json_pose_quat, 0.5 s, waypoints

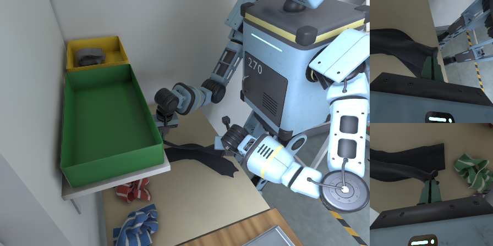R 501 -62 875, 12 -12 -99, 99 -1 12, 3. L 269 94 877, -26 -52 -82, -91 42 1, 3. Base. Camera 669 622 1553, -29 -71 -65, -93 36 1
{"right": {"position": [0.501, -0.062, 0.875], "rotation": [0.084, 0.711, 0.698, 0.002], "gripper": 0.003}, "left": {"position": [0.269, 0.094, 0.877], "rotation": [0.259, 0.513, -0.803, 0.156], "gripper": 0.003}, "base": [0.000, 0.000, 0.000]}

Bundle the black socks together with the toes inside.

{"right": {"position": [0.513, -0.046, 0.841], "rotation": [0.063, 0.710, 0.701, -0.017], "gripper": 0.001}, "left": {"position": [0.279, 0.108, 0.843], "rotation": [0.259, 0.514, -0.803, 0.156], "gripper": 0.000}}
